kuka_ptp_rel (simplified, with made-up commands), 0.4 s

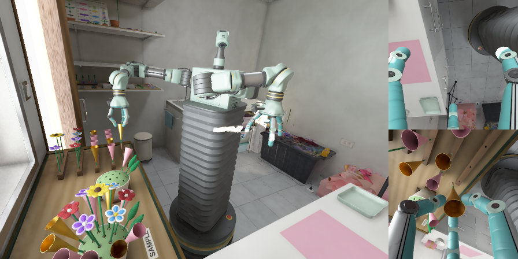R joints 100 59 -106 106 -108 79 46, 505 -289 238, 16 21 -97, -92 39 -7, 31, tips 0 -22 146, 20 12 147, -21 12 146. L joints 94 -11 72 139 30 124 97, 255 400 326, 0 0 -100, 0 -100 0, 142, tips 0 82 147, 71 -41 147, -71 -41 147. Torso joints 451. Base. Camera 1004 574 591, -75 -55 -36, -61 79 8

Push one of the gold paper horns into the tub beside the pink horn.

R: PTP_REL {A1 -8.53, A2 -6.25, A3 6.92, A4 -5.57, A5 1.36, A6 -14.54, A7 6.76}
R: GRIP(15.9)
R: SET_middle({middle_x 1.3, middle_y -1.1, middle_z 0.8})
L: PTP_REL {A1 0.02, A2 0.06, A3 0.02, A4 -0.02, A5 0.01, A6 -0.01, A7 -0.03}
